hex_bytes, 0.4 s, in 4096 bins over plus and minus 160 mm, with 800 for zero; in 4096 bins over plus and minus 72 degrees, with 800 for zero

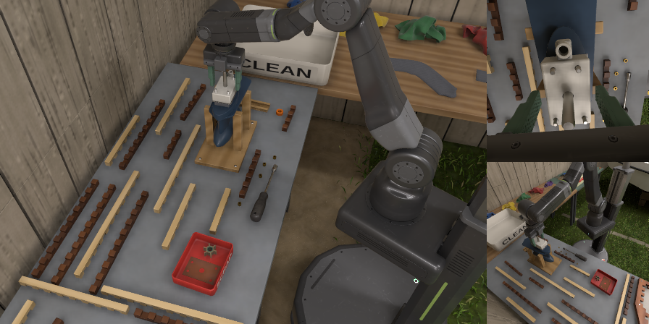R -52 859 1092, 0 100 0, 96 0 -26, 68. Base. Camera 1115, 0 74 67, 100 0 0

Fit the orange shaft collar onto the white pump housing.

814815569800801880A5C800800800
